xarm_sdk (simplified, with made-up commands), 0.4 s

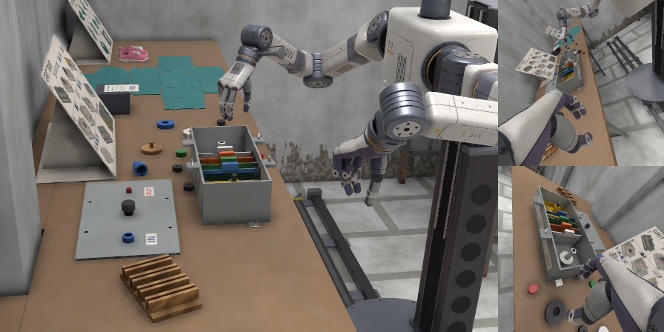R 492 -249 130, 1 0 -100, 72 69 1, 70, tips 15 4 124, 24 90 125, 7 89 125, -10 41 66, -22 39 59. L 380 480 220, 1 0 -100, -26 96 0, 35, tips 15 -22 125, 24 -71 125, 6 -72 126, -10 -40 66, -21 -39 59. Base. Camera 792 1525 752, -17 -90 -40, -98 18 3
right.set_servo_cartesian([491.8, -249.1, 130.0, 179.6, 0.2, 133.7])
right.set_gripper_position(623)
right.move_thumb(14.9, 4.1, 124.3)
right.move_index(23.6, 89.6, 125.5)
right.move_middle(6.7, 89.4, 125.2)
right.move_ring(-9.8, 40.5, 65.6)
right.move_little(-21.7, 39.4, 59.1)
left.set_servo_cartesian([380.0, 480.4, 219.5, -179.8, 0.4, -164.7])
left.set_gripper_position(308)
left.move_thumb(15.2, -21.7, 124.7)
left.move_index(24.1, -71.4, 125.4)
left.move_middle(6.1, -71.6, 125.7)
left.move_ring(-9.8, -40.1, 66.0)
left.move_little(-21.1, -38.7, 59.2)
base.move(0.0, 0.0, 0.0)

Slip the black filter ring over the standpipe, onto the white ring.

right.set_servo_cartesian([478.6, -276.5, 68.8, 179.8, 0.2, 133.7])
right.move_index(23.6, 89.5, 125.5)
right.move_middle(6.7, 89.6, 125.2)
right.move_little(-21.5, 39.5, 59.2)
left.set_servo_cartesian([380.3, 480.6, 219.5, -179.9, 0.4, -164.7])
left.move_thumb(15.4, -21.5, 124.7)
left.move_index(24.2, -72.3, 125.6)
left.move_middle(6.1, -71.5, 125.7)
left.move_ring(-9.9, -40.1, 66.1)
left.move_little(-20.8, -38.8, 59.3)
base.move(0.0, 0.1, 0.0)
